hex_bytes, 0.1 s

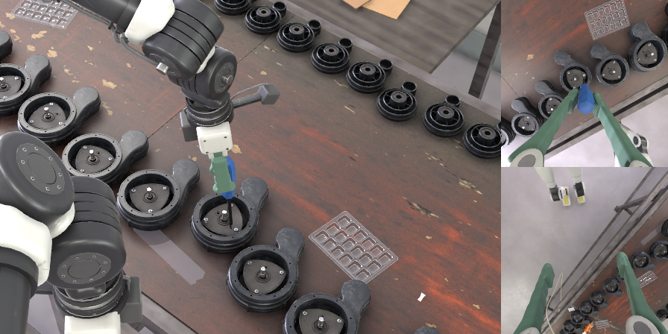R -129 836 417, 0 100 0, -12 0 99, 124. L -14 1039 855, 11 99 5, 16 3 -99, 23. Camera 1241, 2 77 64, 100 -3 0

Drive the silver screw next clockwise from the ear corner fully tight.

8008008008008008000007FF8088017FF8075A0FFF
